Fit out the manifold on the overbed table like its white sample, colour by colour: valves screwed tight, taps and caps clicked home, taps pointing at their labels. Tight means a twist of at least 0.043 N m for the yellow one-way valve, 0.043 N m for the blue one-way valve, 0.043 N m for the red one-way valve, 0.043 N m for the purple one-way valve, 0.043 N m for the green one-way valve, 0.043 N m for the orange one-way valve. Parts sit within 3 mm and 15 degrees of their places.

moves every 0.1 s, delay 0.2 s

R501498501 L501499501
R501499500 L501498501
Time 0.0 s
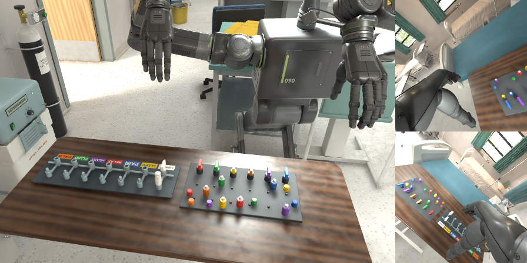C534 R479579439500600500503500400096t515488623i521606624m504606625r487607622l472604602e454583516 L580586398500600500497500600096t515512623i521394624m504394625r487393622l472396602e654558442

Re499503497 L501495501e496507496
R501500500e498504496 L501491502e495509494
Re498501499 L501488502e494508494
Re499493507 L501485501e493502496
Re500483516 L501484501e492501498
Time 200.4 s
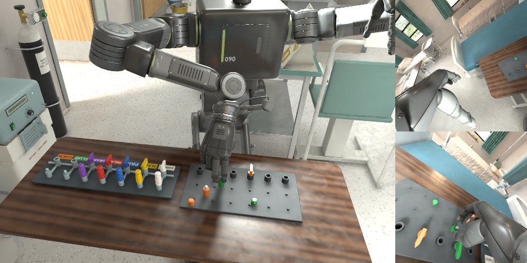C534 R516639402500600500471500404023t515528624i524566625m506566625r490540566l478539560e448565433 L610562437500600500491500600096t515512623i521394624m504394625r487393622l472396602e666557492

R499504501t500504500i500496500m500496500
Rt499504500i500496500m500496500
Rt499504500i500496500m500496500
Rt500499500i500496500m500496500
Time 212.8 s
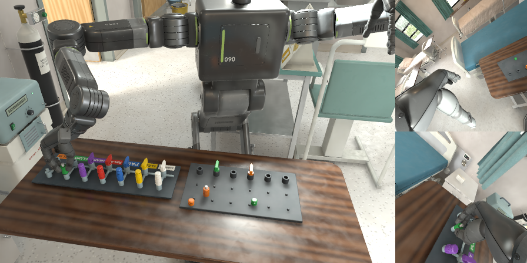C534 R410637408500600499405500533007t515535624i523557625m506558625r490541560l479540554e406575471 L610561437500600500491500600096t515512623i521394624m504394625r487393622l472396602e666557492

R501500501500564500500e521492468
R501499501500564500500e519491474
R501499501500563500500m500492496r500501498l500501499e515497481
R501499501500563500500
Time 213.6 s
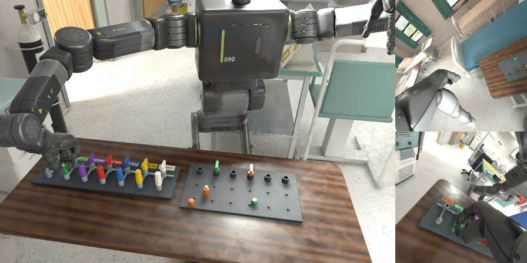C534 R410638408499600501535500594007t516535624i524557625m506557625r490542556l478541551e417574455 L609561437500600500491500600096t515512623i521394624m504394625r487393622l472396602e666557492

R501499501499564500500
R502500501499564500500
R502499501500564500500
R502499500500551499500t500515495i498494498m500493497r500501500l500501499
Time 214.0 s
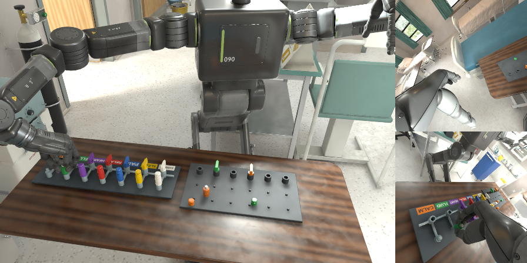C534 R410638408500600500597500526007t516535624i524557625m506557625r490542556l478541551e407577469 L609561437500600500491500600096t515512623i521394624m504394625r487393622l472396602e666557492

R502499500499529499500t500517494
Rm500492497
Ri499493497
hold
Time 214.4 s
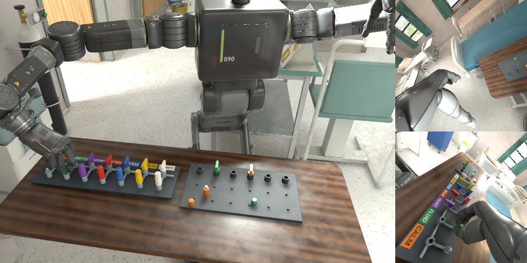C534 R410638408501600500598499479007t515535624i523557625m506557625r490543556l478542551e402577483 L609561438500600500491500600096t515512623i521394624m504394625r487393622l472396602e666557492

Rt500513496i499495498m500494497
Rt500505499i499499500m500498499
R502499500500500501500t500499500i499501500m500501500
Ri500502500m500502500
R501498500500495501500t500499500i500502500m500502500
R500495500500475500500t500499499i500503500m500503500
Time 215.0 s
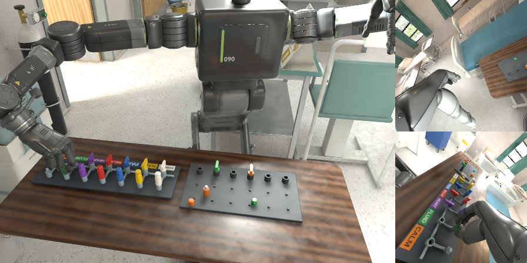C534 R410638408501600500598499478010t515533625i523558625m506558625r490543556l478542551e401577483 L609561437500600500491500600096t515512623i521394624m504394625r487393622l472396602e666557492

R500492499500453500500t500495499i500506500m500506500r500499501l500499501e519495452
R500492498500439500500m500506500r500500503
R501492498500436501500t500497500i500504500r500499504l501498505
R502495499501435501500r500498507l501499504
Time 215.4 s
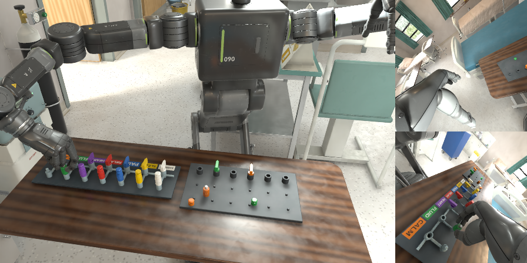C534 R410637408501600500600499507016t515531624i523561625m506562625r490543556l478542551e405577475 L609561438500600500490500600096t515512623i521394624m504394625r487393622l472396602e666557492

R502497501501435501500l501499506
R501498501501435500500r500499505e518487479
R500498501501435500500l500499503
R501498501500435501500
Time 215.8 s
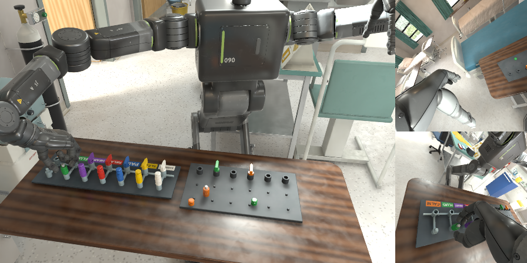C534 R410635408500600500552500585023t515528624i523565625m506566625r490540564l479539557e416574457 L609561437500600500491500600096t515512623i521394624m504394625r487393622l472396602e666557491

R501499501500436501500l500500501
R501498501500436500500
R501498501500436500500
R501499502500437500500e483494528
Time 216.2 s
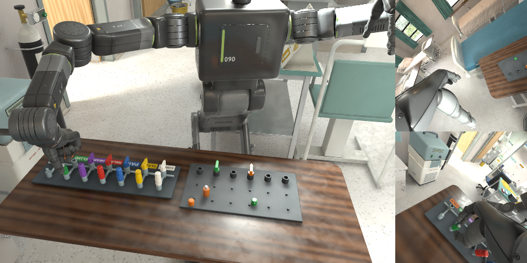C534 R411635408500600500469500595023t515528624i523565625m506566625r490540566l479539559e414570459 L610562437500600500490500600096t515512623i521394624m504394625r487393622l472396602e666557492

R501499501500437500500
R501499501500436500500
R501499501500436500500
R501499502500436500500
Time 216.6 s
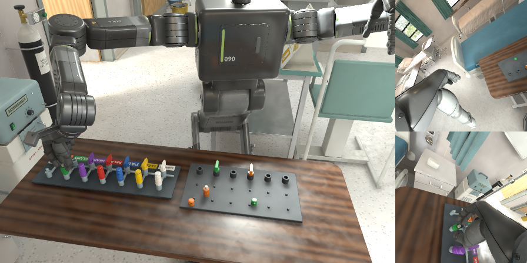C534 R411635408500600500408500540023t515528624i523565625m506566625r490540566l479539559e407569471 L610561437500600500491500600096t515512623i521394624m504394625r487393622l472396602e666557492

R500499502500437500500
R500500502499437500500
R499502501499437500500
R499505500499440500500
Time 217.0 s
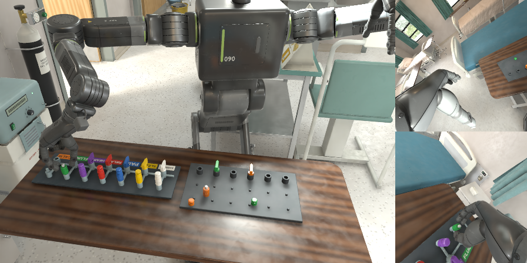C534 R411635408501600500410501457023t515528624i523565625m506566625r490540566l479539559e399576493 L609561437500600500491500600096t515512623i521394624m504394625r487393622l472396602e666557492

R499507499500443500500e498508536 Le500501500
R499506498499459500500e499500521
R499503498499479500500
hold
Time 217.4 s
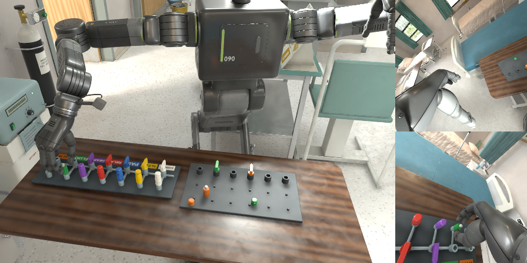C534 R411637408500600500467500406023t515528624i523565625m506566625r490540566l479539559e398581508 L609561438500600500490500600096t515512623i521394624m504394625r487393622l472396602e666557492

hold
R500499500
Rt500502500i500498500m500496500
Rt500504500i500496500m500495500
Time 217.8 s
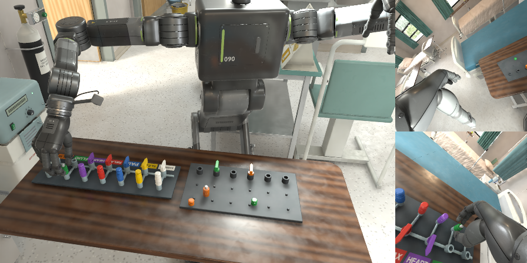C534 R410637408500600499476500403023t515528624i523565625m506566625r490540566l479539559e398581508 L609561437500600500491500600096t515512623i521394624m504394625r487393622l472396602e666557492

R500500500500501500500m500495500
R500500500500500500500t500503501i500496501m500495500
R501500500t500503500i500496500m500495500
Rt500504500i500495500m500495500
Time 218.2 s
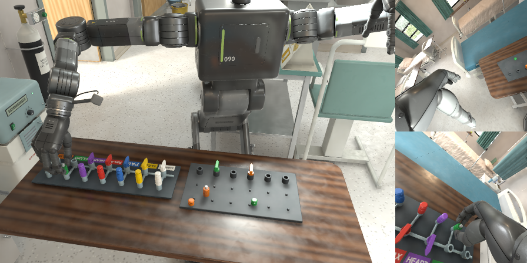C534 R410638408500600499476499403014t515531624i523561625m506560626r490540566l479539559e398581509 L609561438500600500491500600096t515512623i521394624m504394625r487393622l472396602e666557492

R501500500500505500500t500505500i500494500m500499500
R501500500501521500500t500501500i500499500m500498499
R501500500501537500500t501509497i499497498m500495497r500500499l500500499
R501500499500549500500t502516494i498493496m499491495r500500497l501500497
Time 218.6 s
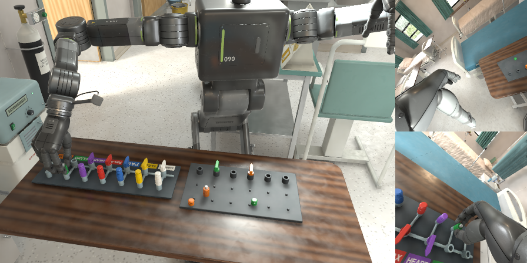C534 R410638408500600500467500406010t515533625i524558626m506558626r490540566l479539559e398580507 L609561438500600500491500600096t515512623i521394624m504394625r487393622l472396602e666557492

R501500499500557500500t503519493i498490496m499489495
R501499499500562501500t502518493r500500497l501501497
R501499499500564501500t502518493r500500497
R501499499500564501500l500500498
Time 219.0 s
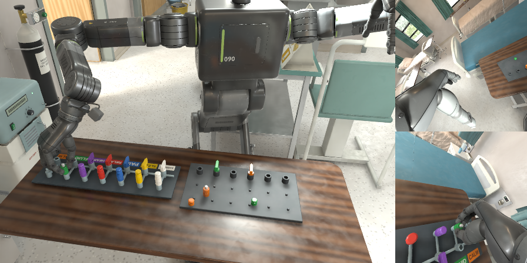C534 R410638408501600500413501451007t515535624i524558625m506556625r490540563l479539556e399577492 L609561438500600500490500600096t515512623i521394624m504394625r487393622l472396602e666557492

R501499499501565500500r500500497l500500498e520492445
R500499499501565500500
R500499500501564500500r500501497l500501498
R501499500501563500500e522497462
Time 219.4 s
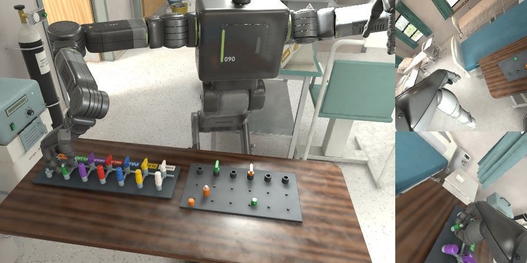C534 R410638408500600500406500533007t515535624i523557625m506556625r491540559l479540554e406575471 L610561437500600500491500600096t515512623i521394624m504394625r487393622l472396602e666557492

R501499500500564500500e521490469
R500499500500564500500r499501498l500501498e520488473
R500499500500564500500
R500499500500564500500
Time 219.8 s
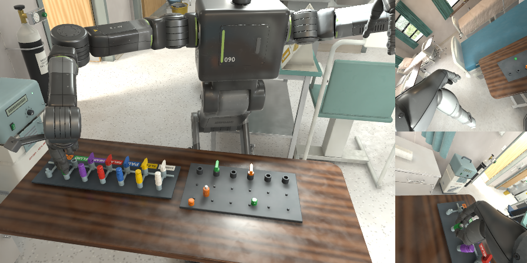C534 R410638408499600500452499588007t515535624i524557625m506556625r491541557l479541552e412574461 L609561437500600500491500600096t515512623i521394624m504394625r487393622l472396602e666557492

R501499501499564500500r500502499
R501499501499564500500
R500499501499563500500t501515495i498492497m500493497
R500499501500563500500t502513496i499494497m500494497
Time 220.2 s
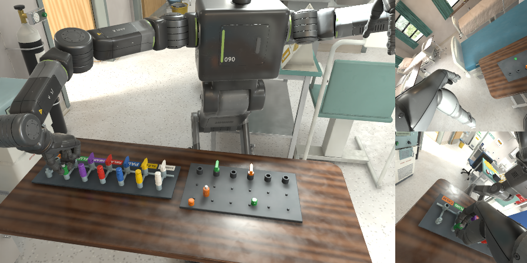C534 R410638408500600500545500589007t515535624i524557625m506556625r490543556l478542551e416576457 L609561437500600500491500600096t515512623i521394624m504394625r487393622l472396602e666557492

R501499501500563500500t503515495i499493497m500492496e475501536
R501499501500564500500t505513496i499495498m499492496
R501499500500564500500t507515496i498495499m499490496
R501498500500551500500t509516495i498494498m499489495
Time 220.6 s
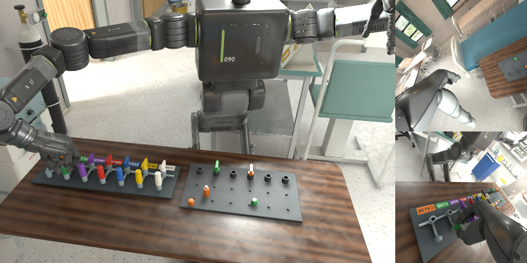C534 R410638408500600501597500526006t510535623i524556624m507558625r490543555l478542551e407577469 L609561437500600500491500600096t515512623i521394624m504394625r487393622l472396602e666557492

R502498500499528500500t512517494i498493497m499489495
R502498500499510500500t513517494i498491497
Rt514517494
R502498500500500500500i497492497
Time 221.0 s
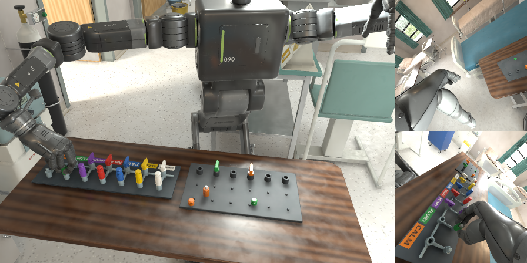C534 R410638408500600500598500480004t508537623i524556625m505555625r490543555l478542551e402577482 L609561437500600500490500600096t515512623i521394624m504394625r487393622l472396602e666557492

Rt511513496i498494497m500494497
R501498501500500500500t504505499i499498499m500499499
R501498501500501500500t500499500i500501500m500501500
Rt500499500i500501500m500502500
R501496501500499501500t501498500i500502500m500502500
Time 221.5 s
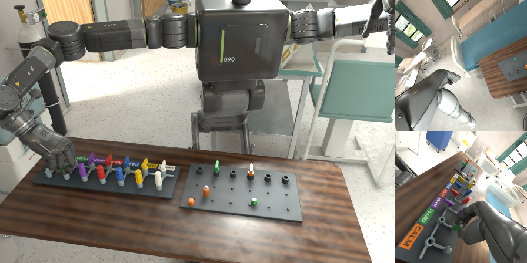C534 R410638408501600500598499479006t508536623i525557625m505555625r490543555l478542551e402577483 L609561437500600500491500600096t515512623i521394624m504394625r487393622l472396602e666557492

R502487501500498501500t501498500i500502500m500503500
R506478501500495500500t502495500i500506500m500507500r500499501l500499501
R523472501500480500500t505492500i500508500m501509500r500499502
R542473502500463500500t505494501r500498506l500499504
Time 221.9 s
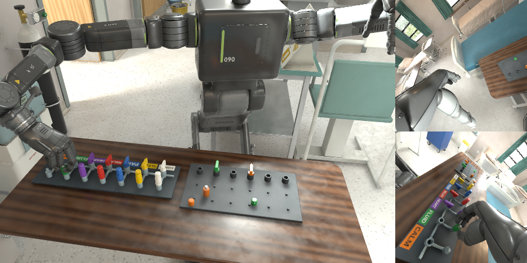C534 R411634408500600500598500481013t508532623i525560625m505560625r490543556l478541551e402577483 L609561437500600500491500600096t515512623i521394624m504394625r487393622l472396602e666557492

R560482502500448501500t504497501r500499504l500499504
R566492503500442500500i499501501r500498506l501499506
R570498504501438500500t502501500r500499505e526491452
R570499504501439500500l501499504
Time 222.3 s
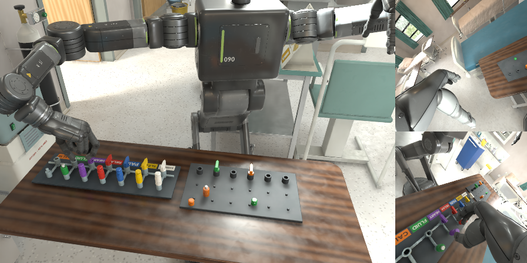C534 R430627409500600500592500540026t514526624i524567625m506567625r490541561l478540556e406574471 L609561437500600500491500600096t515512623i521394624m504394625r487393622l472396602e666557492

R570499504500439500500l500500502
R569500505500439500500r500500501l500500501e540494452
R570499505500438500500e548479453
R569498504501439500500e556467455
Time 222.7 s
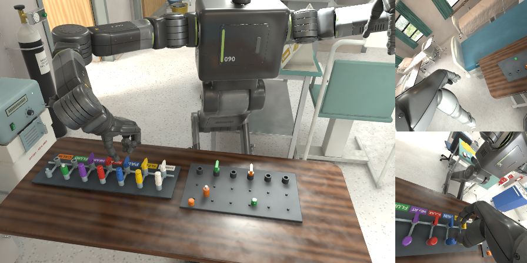C534 R457627410500600500532500595025t515527624i524567626m506567625r490540565l479539559e419571453 L610562437500600500490500600096t515512623i521394624m504394625r487393622l472396602e666557492

R569498504501440500500e565459461
R569499505500439500500e567467467
R568500505500439499500e570471474
R568500505500439499500e568479480
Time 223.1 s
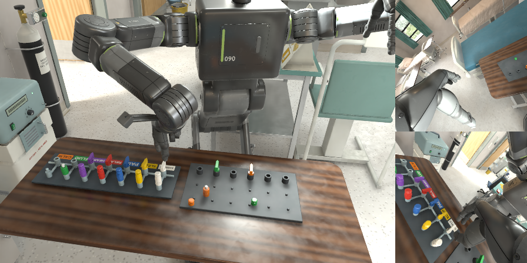C534 R484627412499600500453499588025t515527624i524567626m506567625r490540566l479539559e443558437 L610562437500600500490500600096t515512623i521394624m504394625r487393622l472396602e666557492

R563505505500443499500e567480487
R556511505500450500500e558488492
R537517503500466500500
R519520502500482499500
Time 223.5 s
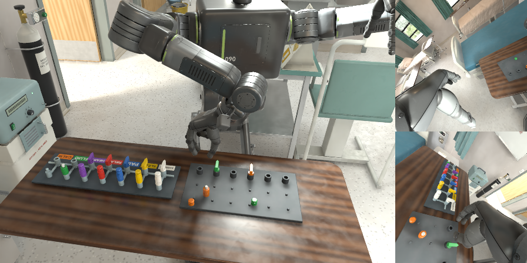C534 R508629413499600500405499531025t515527624i524567626m506567625r490540566l479539559e468551431 L610562437500600500491500600096t515512623i521394624m504394625r487393622l472396602e666557492

R504514501500494499500
hold
hold
hold
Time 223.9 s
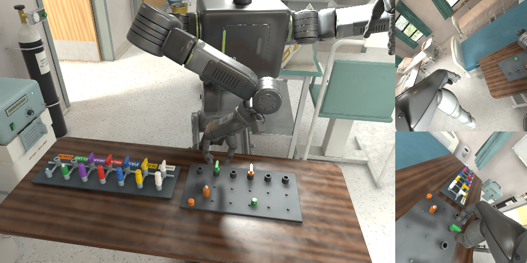C534 R514635413499600500401499515025t515527624i524567626m506567625r490540566l479539559e473553430 L610562437500600500491500600096t515512623i521394624m504394625r487393622l472396602e666557491

hold
hold
hold
R497499500
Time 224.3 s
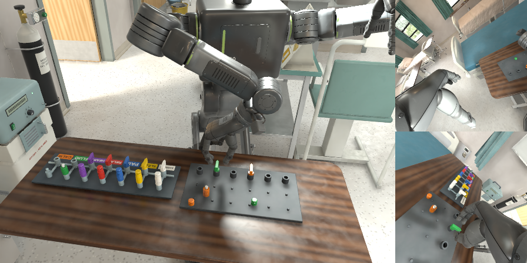C534 R514635414499600500401499515025t515527624i524567626m506567625r490540566l479539559e474553430 L610562437500600500490500600096t515512623i521394624m504394625r487393622l472396602e666557492

hold
R498498501
hold
hold
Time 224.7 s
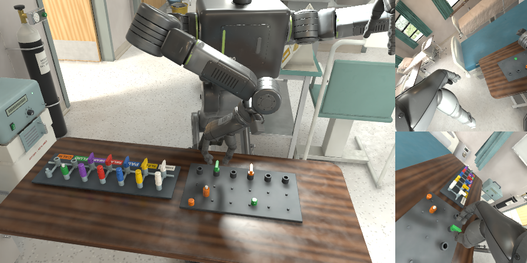C534 R513635413499600500401499515025t515527624i524567626m506567625r490540566l479539559e473553430 L610562437500600500491500600096t515512623i521394624m504394625r487393622l472396602e666557492

hold
R499504501t500504500i500493499m500496500
R499508501
R499512501t500504500m500496500
R499511500t500504500i500496500m500496500
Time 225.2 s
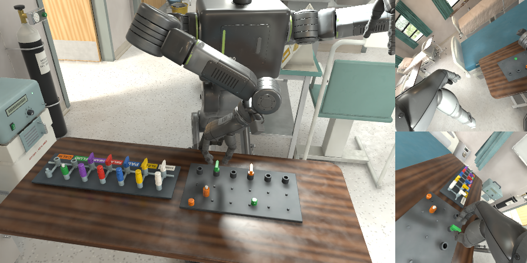C534 R513636414499600500401499515018t515530624i524561625m506564625r490540566l479539559e473554429 L610562437500600500491500600096t515512623i521394624m504394625r487393622l472396602e666557492

R499509500i500496500m500496500
R499506500t500504500i500496500m500496500
R499502501t500504500i500496500m500496500
Rt500504500i500496500m500496500
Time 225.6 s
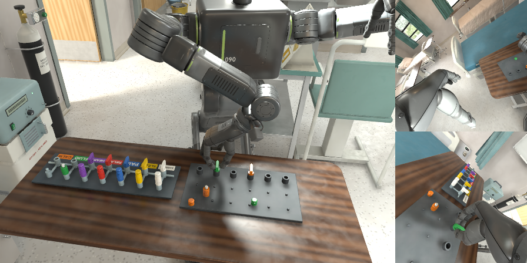C534 R513640413499600500401499515009t515534624i524557625m506559625r490540566l479539559e474556429 L610562437500600500491500600096t515512623i521394624m504394625r487393622l472396602e666557492

Rt500504500i500501500m500496500
Rt500504499i499498499m500499499
Rt501511496i498494497m500496497r500500498l500500498
R499498501t502518493i498490496m500493496r500500497l501500497
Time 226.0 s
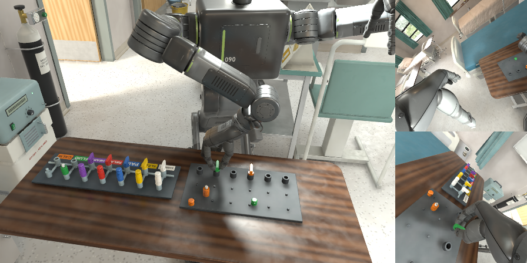C534 R513640414499600500401499515006t515536625i524556626m506557626r490540566l479539559e474556429 L610562437500600500491500600096t515512623i521394624m504394625r487393622l472396602e666557492

R499488501t502518493i498489496m499492496
R496477501m499491496r500500497l501501497
R482467502r500500497
R465465503r500500497l500500498
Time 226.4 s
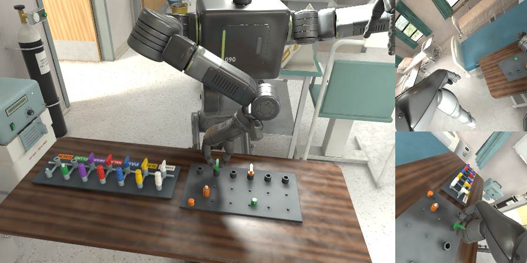C534 R513636413499600500401499515003t515538624i524555625m506556625r490540562l479539556e473554429 L610562437500600500491500600096t515512623i521394624m504394625r487393622l472396602e666557492

R447474504r500500497l500500498
R436488505e443488520
R431497506r500501498l500501498e442494523
R431499506e442497527
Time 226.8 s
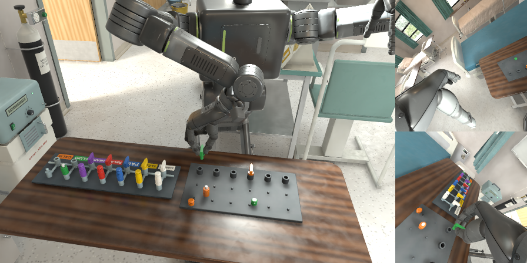C534 R496627415500600500401500515003t515538624i524555625m506556625r491540559l479540553e456547435 L610562437500600500491500600096t515512623i521394624m504394625r487393622l472396602e666557492

R432499505e443501531
R431499505r499501499l500501499
R431500506
R431499506
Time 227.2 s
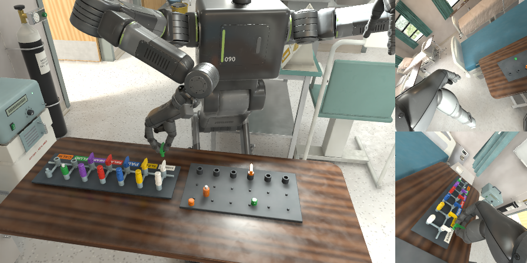C534 R469627417500600500401500515003t515538624i524555625m506556625r490541557l479541552e433547447 L610562437500600500491500600096t515512623i521394624m504394625r487393622l472396602e666557492

R431500506r500501499
R432499505
R432499505e459532549
R432499504e463540550
